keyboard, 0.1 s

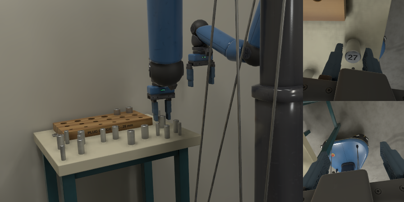R 200 218 1480, 0 100 0, 90 0 44, 94. L 24 316 1303, 0 100 0, 95 0 30, 39. Base. Camera 358, -1 19 98, 100 5 0

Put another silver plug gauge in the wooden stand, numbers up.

L> x39
